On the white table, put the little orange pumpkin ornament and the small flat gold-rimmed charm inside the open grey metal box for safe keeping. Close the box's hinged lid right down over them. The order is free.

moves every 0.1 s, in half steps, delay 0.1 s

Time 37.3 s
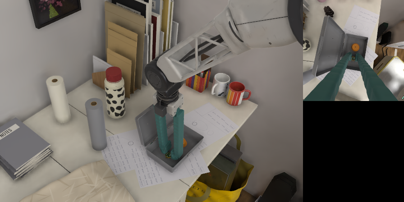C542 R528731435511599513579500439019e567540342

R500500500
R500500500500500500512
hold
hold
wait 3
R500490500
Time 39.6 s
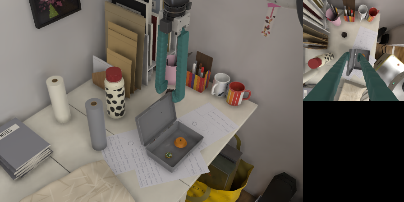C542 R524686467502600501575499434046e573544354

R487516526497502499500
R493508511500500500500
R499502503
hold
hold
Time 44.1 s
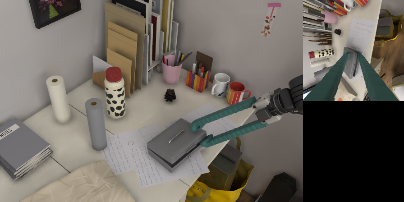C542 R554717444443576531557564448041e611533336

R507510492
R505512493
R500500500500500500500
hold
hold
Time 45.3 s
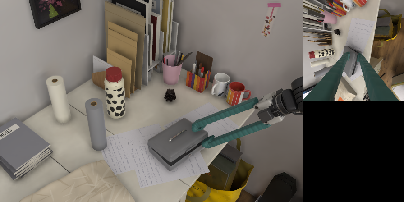C542 R555717443443576531557564448042e611532336

R502490499
R504496495
R505500493
R507502492
R508504493
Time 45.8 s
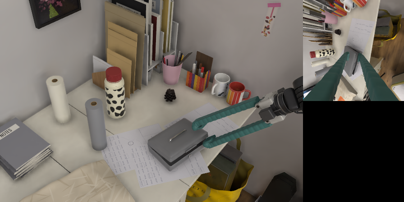C542 R556715442443576531557564448048e612532334

R506504494
R505504493
R505504493
R503502494
hold
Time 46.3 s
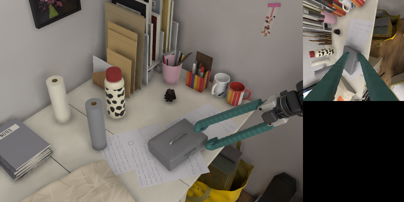C542 R557716441443576531557564448048e612532333

hold
hold
R502486499
R502470496499500498524
R505454493496498493500
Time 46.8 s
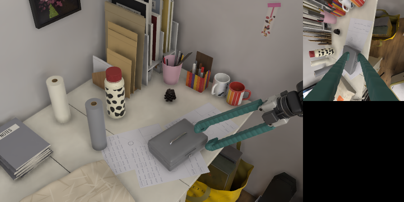C542 R557715440443576531557564448048e612531332

R507446492493498488500
R508440491491498480500
R508444491489498476500
R507444492487498473500
R508442491485498474500
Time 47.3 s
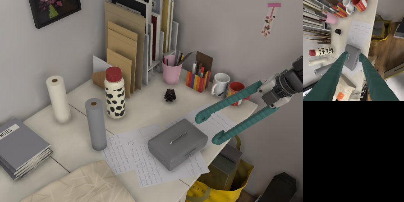C542 R559700438455586524566550445072e607526313

R508450493487498477500
R509464495490500483500
R505480497494500490500
hold
hold
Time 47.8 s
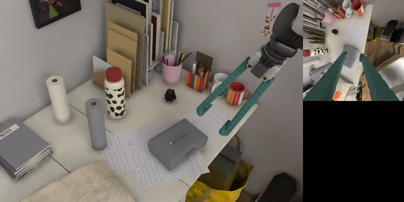C542 R561690436469594516574534442072e605526310

hold
hold
hold
hold
hold
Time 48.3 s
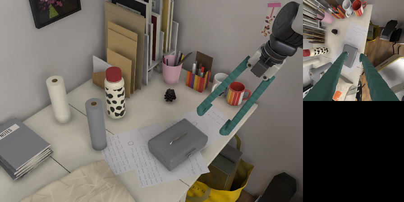C542 R561690436469594516574534442072e605526310

hold
hold
hold
hold
hold
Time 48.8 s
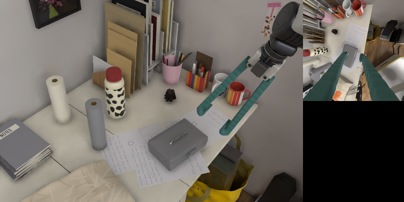C542 R561690436469594516574534442072e605526310

done
